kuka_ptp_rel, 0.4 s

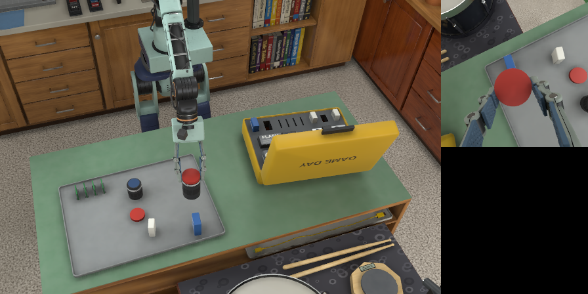R joints 13 42 6 75 -9 39 7, 733 -123 1074, 42 -9 -90, -20 -98 0, 57. Torso joints 430. Base. Camera 1693 -384 2294, -63 24 -74, 33 94 2

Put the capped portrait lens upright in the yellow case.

PTP_REL {A1 -6.59, A2 -10.17, A3 -0.59, A4 15.45, A5 -1.14, A6 -4.94, A7 5.69}
GRIP(48.3)
